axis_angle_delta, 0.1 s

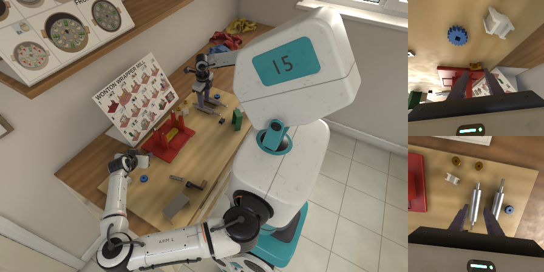R 514 -353 934, 0 -9 -100, -1 -100 9, 47. L 578 75 915, 31 -63 -71, 90 43 0, 49. Base. Camera 32 453 1773, 33 -55 -77, -86 -52 0

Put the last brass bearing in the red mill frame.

left position: 0.0 0.0 -1.6; rotation: 0.44 0.84 0.30 0.1
base: 0.0 0.0 0.0
